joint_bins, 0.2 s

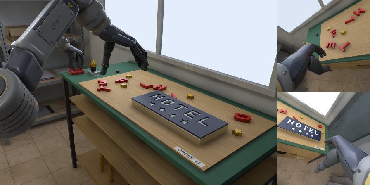R joints 55 73 -60 107 55 -90 41, 522 -239 333, 7 7 -99, 100 -4 7, 96, tips 15 -12 123, 21 106 124, 4 106 125, -13 107 122, -28 104 102. L joints 57 27 -36 99 9 -83 18, 495 420 152, 5 -3 -100, -83 -56 -3, 38, tips 15 -20 124, 23 -72 125, 6 -73 125, -10 -40 66, -21 -39 60. Torso joints 700. Base. Camera 296 -862 533, 38 84 -39, 91 -40 1

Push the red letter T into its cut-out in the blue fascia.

128 128 128 128 128 128 128 255 128 128 128 128 128 128 128 128 128 128 128 128 128 128 128 96 144 125 89 109 139 167 77 128 124 128 128 129 128 128 129 128 128 128 127 128 128 127 128 128 128 128
